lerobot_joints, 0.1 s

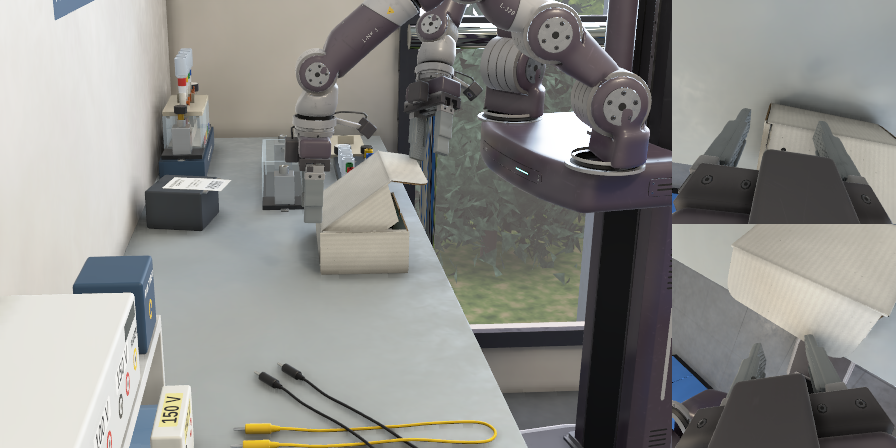R joints -28 -7 24 132 73 19 -63, 309 22 172, 21 46 -86, 43 -83 -34, 50. L joints -10 45 -2 87 -1 47 1, 540 106 111, 4 0 -100, -17 -99 -1, 79. Torso joints 658. Base. Camera 864 1553 575, -23 -92 -32, -97 24 0
{"right_j1.pos": -28.1, "right_j2.pos": -6.9, "right_j3.pos": 24.1, "right_j4.pos": 132.2, "right_j5.pos": 72.6, "right_j6.pos": 18.9, "right_j7.pos": -63.0, "right_grip.pos": 53, "left_j1.pos": -10.0, "left_j2.pos": 45.4, "left_j3.pos": -1.7, "left_j4.pos": 86.7, "left_j5.pos": -0.5, "left_j6.pos": 47.1, "left_j7.pos": 0.7, "left_grip.pos": 84, "t1.pos": 658.0, "forward.pos": 0.0, "left.pos": 0.0, "turn_left.pos": 0.0}

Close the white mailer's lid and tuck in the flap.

{"right_j1.pos": -28.1, "right_j2.pos": -7.0, "right_j3.pos": 24.2, "right_j4.pos": 132.2, "right_j5.pos": 72.7, "right_j6.pos": 19.0, "right_j7.pos": -63.1, "right_grip.pos": 53, "left_j1.pos": -17.1, "left_j2.pos": 50.2, "left_j3.pos": -1.4, "left_j4.pos": 82.0, "left_j5.pos": 0.0, "left_j6.pos": 48.2, "left_j7.pos": 5.7, "left_grip.pos": 84, "t1.pos": 658.0, "forward.pos": 0.0, "left.pos": 0.0, "turn_left.pos": 0.0}
